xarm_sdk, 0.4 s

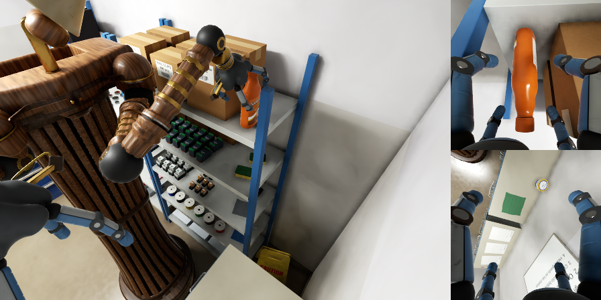R 619 -281 873, 29 1 -96, 90 -34 27, 195, tips 0 -110 179, 109 0 179, 0 109 179, -109 0 179. L 464 465 833, 3 62 -78, -72 -53 -45, 139, tips 0 80 179, 79 0 179, 0 -79 179, -79 0 179. Camera 909 -216 1265, -46 57 -68, 78 62 0
right.set_servo_cartesian([619.2, -281.3, 873.0, 164.4, -6.1, 70.8])
right.set_gripper_position(850)
right.move_thumb(0.0, -109.6, 178.9)
right.move_index(109.4, 0.0, 179.0)
right.move_middle(0.0, 109.4, 179.0)
right.move_ring(-109.4, 0.0, 179.0)
left.set_servo_cartesian([464.3, 464.7, 832.6, -150.3, 25.7, -39.9])
left.set_gripper_position(605)
left.move_thumb(0.0, 79.8, 179.2)
left.move_index(79.0, -0.1, 179.4)
left.move_middle(0.3, -78.8, 178.9)
left.move_ring(-79.2, 0.1, 179.0)

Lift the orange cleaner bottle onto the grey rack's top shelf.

right.set_servo_cartesian([619.1, -281.3, 873.3, 164.4, -6.1, 70.8])
left.set_servo_cartesian([462.5, 414.2, 895.6, -150.5, 25.7, -39.9])
left.set_gripper_position(609)
left.move_thumb(0.0, 80.2, 179.2)
left.move_index(78.9, -0.1, 179.3)
left.move_middle(0.3, -79.4, 178.9)
left.move_ring(-79.9, 0.1, 179.0)
